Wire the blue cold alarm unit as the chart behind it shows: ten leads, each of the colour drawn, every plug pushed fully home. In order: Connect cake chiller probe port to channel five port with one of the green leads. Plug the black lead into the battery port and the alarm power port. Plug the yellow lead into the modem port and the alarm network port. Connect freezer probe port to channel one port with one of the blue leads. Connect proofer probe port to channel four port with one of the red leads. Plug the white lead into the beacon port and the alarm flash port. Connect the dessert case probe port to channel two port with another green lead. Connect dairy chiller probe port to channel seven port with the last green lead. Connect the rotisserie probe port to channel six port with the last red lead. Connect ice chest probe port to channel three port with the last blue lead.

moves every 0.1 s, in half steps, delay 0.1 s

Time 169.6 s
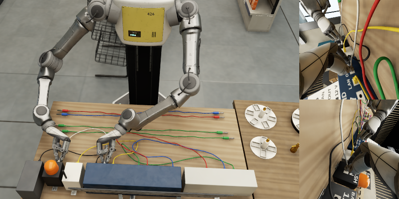C549 R405800414497546411600500496000t517542635i518559636m507548572r489544564e374763542 L458800412497545411600500497000t517458635i518441636m507453572r489456564e560752493

R502496494500498502500t502517494m500500497 L504498494t501484495m500500497r500499497
R504496490500500514500t502517494i503484494m500501498r500501498 L502498492500500486500t501484495m500499497
R504498486501500530500t502517494m500501498 L500498488499500470500t501484494r500499498
R504498484501500538500t502517494r500502499 L500498486499498464500t501484494m500499499r500499499e451410461
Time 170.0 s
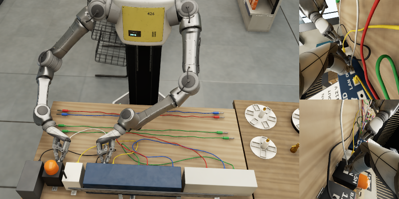C549 R405800414494546411600507497000t517542635i519559636m507548568r489545561e373762541 L458800412500545411600492496000t517458635i518441636m507452569r489454561e558749492

R502498484501500532500t502516494 L504500484499498468500t501484494e451422471
R500498484500500506500t502516494 L508500482500498492500t501484495
R498496484498500478500t502516494 L510498482500498520500t501484495
R498498482497500466500t502516494 L512498480501500534500t501484495
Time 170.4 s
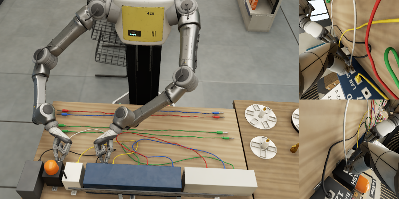C549 R405800412489545411598519497000t517542634i520559636m507549567r489547560e370754537 L458800411506544411598481497000t517458635i518441636m507452568r489453560e552737487

R498500482497500466500t502516495 L512500478501500534500t502484494
R498500482498500478500t502516495 L512502478498498522500t502484494
Rt502516495 Lt501488496i501513496
Rt502516494 Lt501491497i501509497m500500502r500501502
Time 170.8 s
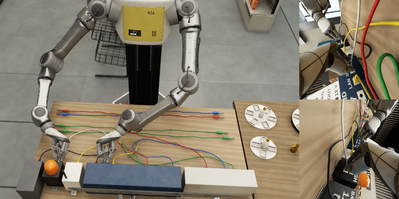C549 R405799412498546411600500498000t517542634i520559636m507549567r489547560e376763539 L458799411497546411600500497000t517458635i518441636m507452568r489453560e558751493

Rt502516494
R502500484t502516494 L508500480t501491497m500501504r500501504
R504500492t502516495 L506500490
R504500500t502516495 L504500500t501491498
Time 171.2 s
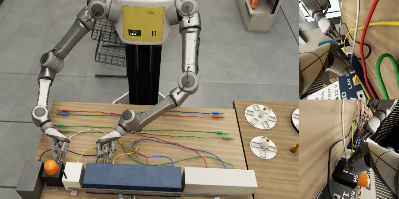C549 R405799412498546411600500497000t517542634i520559636m507549567r489547560e376763539 L458799411497545411600500497000t517459634i519442636m507452570r489455562e558752494

R504500502t501510497i500489496m500499503r500499503 L502500502t500495498i500504498m500500503r500501502
Rt499498499i498501498m500498508r500498505 L504500500500500500500t499503499i498495499m500500506r500501505
Rt498491499i497510499m500500509r500497508 Lt499509499i498490499m500500507r500501506
Rt498490499i498512499m500501508r500499506 Lt498510500i498489500m500500502r500501505
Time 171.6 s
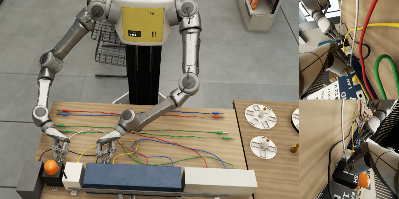C549 R405800413498545411600500497000t517541635i519559636m507547571r489546563e375763540 L459800411497545411600500497000t517460634i518440636m507453575r489456566e559752493

Rt499490500i498511500m500501504r500499506 Li499491500m500500502
Rt499495500i499504500m500500502 Li500497500
Rt500499500m500499501
Rm500499501 L500494504t500499500
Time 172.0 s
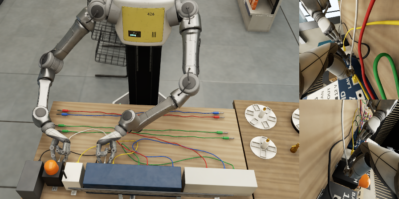C549 R405800412498545411600500497013t515530634i516571635m507548579r489544571e375763540 L459800411497545411600500497012t515469634i517430635m507453580r489457571e559752493

R502492504m500499501 L502484508t500499500
R502488508 L502472518500498500500
R502482512 L505458536500492500500
R502476516 L513452552500486502500e524464482
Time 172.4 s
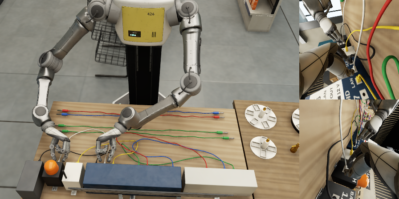C549 R405798413498545411600500497012t515530634i516570635m507547580r489544571e374763541 L459796413499545411600500498011t515469634i517430635m507453580r489457571e561749492

R502472522 L545462551502478502500
R503470526500502500500 L581478542502472500500
R505470528500508500500 L599490536502470500500
R505476530502516500500 L603494532502470502500
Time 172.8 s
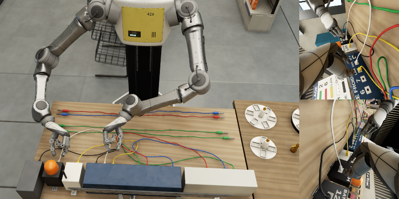C549 R405793418496545411600500495012t515530634i516570635m507547580r489544571e369760545 L471789423513546412599501515011t515469634i517430635m507453580r489457571e570744490

R505482534502522500500 L603496528500470502500e558510519
R505484534502528498500 L601496526500470502500e552508519
R507488532500528498500 L592498522502470500500e546510519
R511490530500524498500 L588500520502472500500e542510519
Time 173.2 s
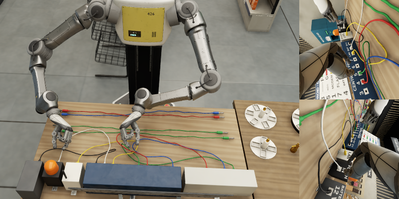C549 R405790425480547414597499477012t515530634i516570635m507547580r489544571e361750550 L493789429530548418593503536011t515469634i517430635m507453580r489457571e585746494

R511492532502524496500 L588500520500474500500e542508521
R503492534502528496500 L596500522500472502500e547508525
R497498538502532498500 L602498522502468502500
R499502540504532500500 L604498522502468500500
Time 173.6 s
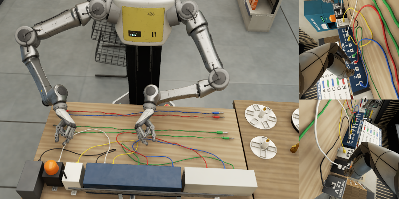C549 R406788430467547418592497461012t515530634i516570635m507547580r489544571e354725544 L511789433543549424586503551011t515469634i517430635m507453580r489457571e595748499

R499502540504532500500 L604500522502468500500e549506531
R503502538502532500500 L604500522500468502500e549500529
R505502536502532500500 L604500522500470502500e547498531
R505502536502532500500 L606502520502470500500e547498533
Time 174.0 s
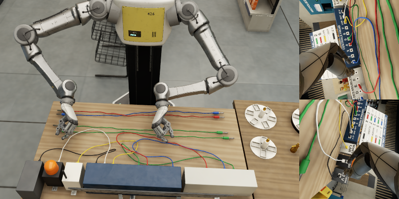C549 R404788440447550432578497437012t515530634i516570635m507547580r489544571e354721542 L537789439560551439570504571011t515469634i517430635m507453580r489457571e607749506

R505502536502530500500 L604502520502468500500e543498533
R505504536502532498500 L604502522502468502500e543496533
R505504534502532498500 L604502520502470502500e543492535
R505504534502532500500 L604502520502470500500e541490535
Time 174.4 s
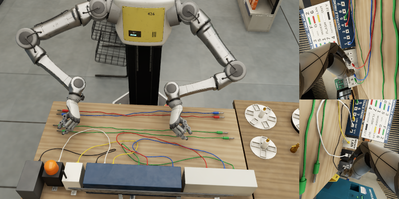C549 R404789448433552447560497420012t515530634i516570635m507547580r489544571e356724539 L560789444571553455552503585011t515469634i517430635m507453580r489457571e618748514

R505506532502532500500 L604502520502470500500e539490535
R503512532502532500500 L604504520502470500500e539488535
R503518528502532498500 L602506520500470502500e537486535
R504522522502532498500 L602508522500470502500e533484533
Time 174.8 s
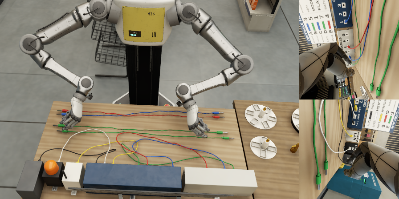C549 R403791456423553465540498408012t515530634i516570635m507547580r489544571e360731536 L583790448579554472532502595011t515469634i517430635m507453580r489457571e628745522

R504528514502532498500 L598510520502470500500
R504530504502532498500e539544469 L590518516502470500500
R504528498502532498500e541540467 L568524513502474502500
R504522496502532500500 L542536509502480502500
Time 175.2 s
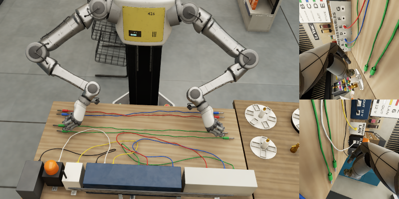C549 R403797459418555486517499401012t515530634i516570635m507547580r489544571e366739531 L604794453583556491510501600011t515469634i517430635m507453580r489457571e634742530

R502516498502526500500 L520534504500488500500
R502510500502518498500 L504526502
R502506502500512498500 L498514502
hold
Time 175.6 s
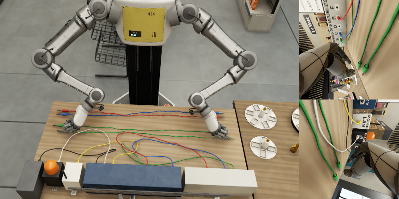C549 R404801459417556501499500400012t515530634i516570635m507547580r489544571e372746526 L608801453583556498502500600011t515469634i517430635m507453580r489457571e634745531

hold
hold
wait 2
R496498500 L498498502
hold
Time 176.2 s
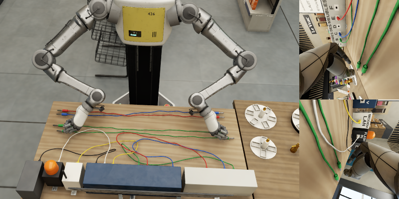C549 R404801459417556502498500400012t515530634i516570635m507547580r489544571e373747526 L608801454583556498503500600011t515469634i517430635m507453580r489457571e634746531

L498498502
R500500502
hold
R500502502
R500512504 L500510498500502500500
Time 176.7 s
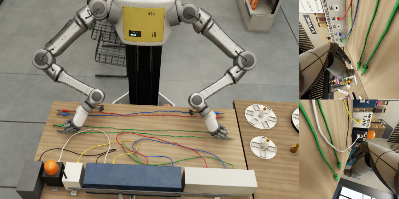C549 R403801458417556502498500400012t515530634i516570635m507547580r489544571e373747526 L608801454583556498503500600011t515469634i517430635m507453580r489457571e633746531

R500526506 L502524494
R500532504 L500530496500502500500
R498530502 L500530500
R498522504 L500524504
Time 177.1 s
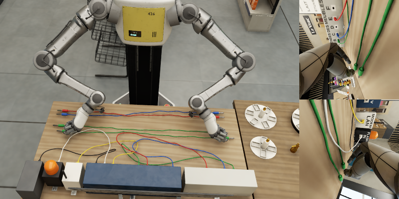C549 R403806459417556502498500400012t515530634i516570635m507547580r489544571e374749527 L608806452583556497504500600011t515469634i517430635m507453580r489457571e632748531

R500516504e504502496 L500516504t500499500
Rt500503501i500497501 L498508506t499500500i500501500
Rt500507499i501494499m500500499r500500499 L498504508t500494499i500506499m500500499r500500499
R500504500t502518495i503483495m500500497r500500497 L500504506t501484495i502515495m500500497r500500497e500498498
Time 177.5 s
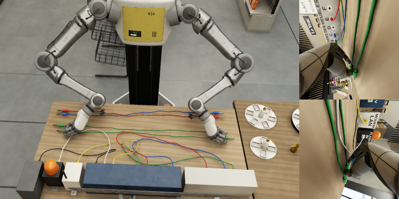C549 R403809459417556502498499400012t515531634i516570635m507547580r489544571e375750527 L608809453583556497504500600009t516467634i517430635m507453580r489457571e631750532

Rt503529489i505472488m500500496 Lt502482494i503518494m500500496e498498496
Rt502526490r500500497 Lt502475490i504521491r500500497
Rt502525491i503480492m500500497r500500497 Lt502477491m500500497r500500497
Rt502524491m500500497r500500497 Lt502477491m500500497r500500497
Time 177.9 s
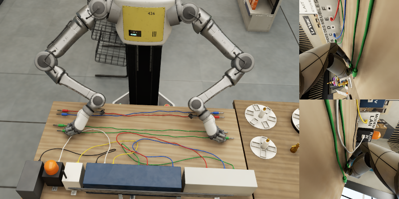C549 R403809459417556502498500400001t516537633i518561633m507547576r489544568e375750527 L608809453583556497504500600000t517462633i518437633m507453576r489457568e632749532

Rt502524491m500500497r500500497 Lt502478491m500500497r500499497
Rt502524490m500500497r500501497 Lt502478491m500500497r500499497
Rt502525490i504481491m500500497r500501497 Lt502478491m500500497r500499497
R500496502t502525490m500500497r500501497 L498500502t502478491m500500497r500499497
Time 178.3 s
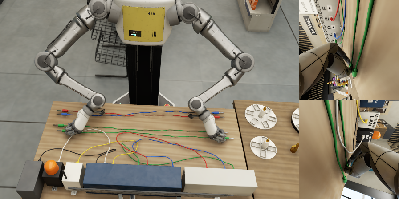C549 R403809459417556502498500400001t516537633i517561634m507547573r489544564e375750526 L608809453583556496504501600000t517461633i518437633m507453573r489456564e632749532

R500484502t502525490m500500497 L498494502t502478491m500500497
R502464502500494500500t502524490i501480490m500501497r500501498 L500484502500504500500t502478491m500499497r500499498
R500434504500488500500t502520492i499482492 L500470502500510500500t502481493i502517493r500499499
R520422516500482500500t501511496i496490496m500501498r500502499 L500460506500518500500t501489497i501510497r500498499
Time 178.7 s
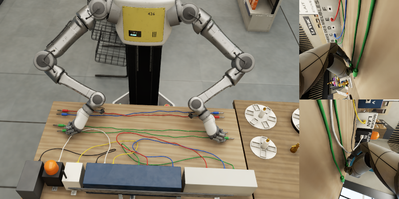C549 R403807459417556501498500400000t517538633i523561634m507547569r489545561e374748527 L608809453583556496504500600000t517461633i518437633m507453569r489455561e632748532

R555434531500476500500t501508498i495493497m500501499e492476492 L500456508500526500500t500493498i500506498
R581454540500474500500t502511497i498490496e510494484 L498458506500528500500t501492498i501508498
R593470542500472500500t502514495i501487495e526510477 L492460498500528500500t501491497
R599482538500472500500t503518494i503485494e533520473 L484466490500528500500t501492498i501507498
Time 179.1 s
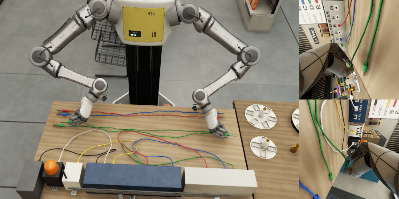C549 R414792464419556486517500401002t516537633i517562634m507549567r489547560e371743526 L608799454581556481522500597001t517462633i517436634m507452568r489453560e639740536

R601490532500472500500t503520493i503482493m500500501e543526467 L476474486500530500500t501492498
R603492526500472500500t504522491i504480491e551526463 L470482483500530500500t501490496i501510496r500501500
R604494520500472502500t503523490i504478490e557526461 L468486481500530502500t501491497i501509497
R604496516500470500500t504524490i504477489e559522463 L468488479500530502500t501488496i502511496
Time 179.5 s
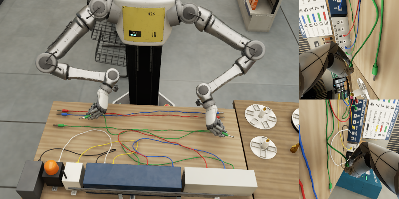C549 R436789470423556468538499407001t517538633i518562634m507549568r489547560e380748520 L602794450575555464543500590001t517461633i517436634m507452568r489453560e643733538

R604496512502470500500t503520492i502479491e561516463 L468490479500528500500t501485495i502514495
R604496510502472500500t503522491i503478490e563514463 L468490481498528500500t502483494i503516494
R602498506500472498500t503520493i503480492e563510465 L466490481498530502500t502480492i503519492
R602500502500470498500t502512497i495487495m500500499e561506467 L468492479500530500500t502478491i504521491
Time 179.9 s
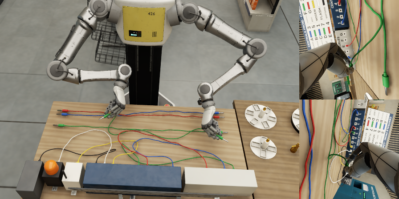C549 R460788471432556453557500418000t517539633i524562634m507549568r489547560e394752511 L595792444565555449562500579001t517461633i517437634m507452568r489454560e643730537

R602498498500470500500t503514495i492485493e559500467 L468492479500530500500t502478491
R600498492500470498500t505517494i499482492e559496469 L468494479500530502500t502477491i504523491
R598498484500470498500t505521492i503481492e553490471 L468494479500530502500t503477491i503523490
R595498474500470498500t505524491i504479491m500500501e549482471 L468494477500530500500t503477491
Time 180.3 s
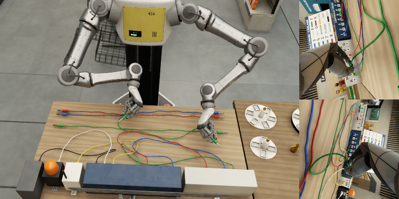C549 R484788470444555439574500433001t517538633i517562634m507549567r489547560e408753504 L587791438552556435578500563000t517461633i520437634m507452568r489454560e644728537

R591498464500470498500t505525490i504477490e545476471 L468492477500530500500t503476490
R587498452500470498500e537470471 L468494477500530500500t503476490
R579498440502470498500i502476489e527464473 L468494477500528500500t503476490
R567498429502470498500e518460478 L467494475500528502500t503476490
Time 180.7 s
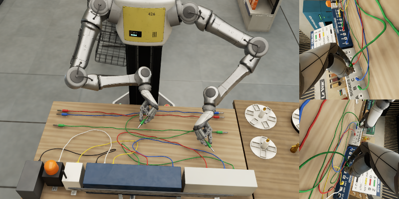C549 R505788462458555428587500450001t517539633i518562635m507549568r489547560e419748497 L580790432536555425590500544000t517461633i517437634m507452568r489454560e643727535

R556498417500468498500e510460480 L467496475500530502500t503476490
R548498409500468498500e506462482 L469498475500530500500t503476490
R542498405500470498500e508464484 L471498473500530500500t503476490
R536500409500470496500t506524490i500476488e510470486 L475502472500530500500t503476490
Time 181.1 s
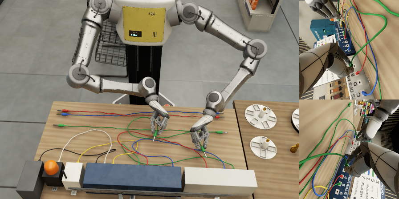C549 R520788444475555420596501471000t517539633i522562635m507549568r489547560e423740492 L572790426519556419597500523000t517461633i517437634m507452568r489454560e641729532

R530504415502470496500t506524490 L483508474500528500500t503476490
R520510426502472498500t507524490 L488512476500526500500t503476490
R509514440500480498500t507524490i503477489 L494512480500518500500t503476490
R501516458500488498500t507524490 L498508488500510500500t503476490
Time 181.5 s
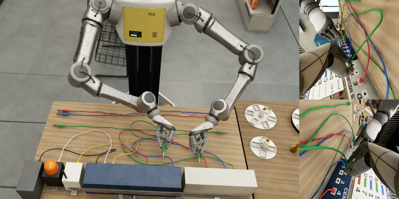C549 R529790425493556417600501492001t517539633i518562634m507549568r489547560e426735490 L568792420501556417600500502000t517461633i517437634m507452568r489454560e637736529

R495514474t507524490 L498504494t502484494i503515494
R494506488t507521492i504480492 L498500498t501491497i501508497r500499500
R496502496t506513496i502488496m500500499
Rt506509497i501491497
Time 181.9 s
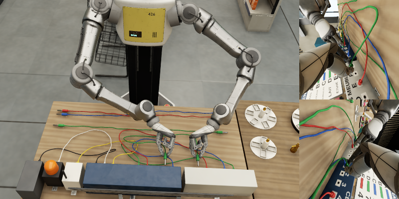C549 R530793419497556417600500497001t517539633i517562634m507549568r489547560e428738490 L568794418498556417600500497000t517461633i518437634m507452568r489454560e635739528

Rt506509497
R496498502t506509497
Rt506510497m500500501
Rt506510497
